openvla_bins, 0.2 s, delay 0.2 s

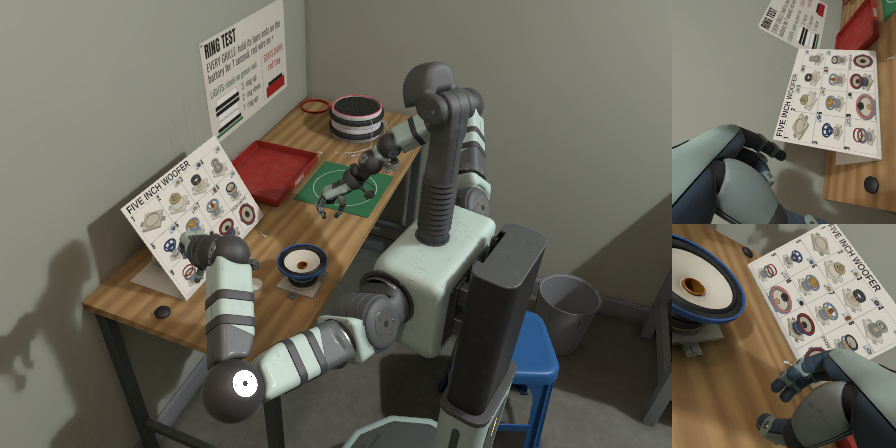R -13 -28 1635, -8 80 59, -100 -6 -5, 23, tips 13 25 104, 20 60 105, 5 61 105, -8 34 55. L -299 81 1174, -37 60 71, 34 80 -50, 45, tips 13 0 104, 13 -78 105, 5 -37 63, -8 -34 55. Base. Camera 1089, 1 -79 -61

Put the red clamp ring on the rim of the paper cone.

141 117 146 128 151 144 72 128 122 130 129 130 129 128 131 130 128 128 129 128 128 128 128 128 128 140 128 128 128 128 128 128 128 128 128 128 128 128 128 128 128
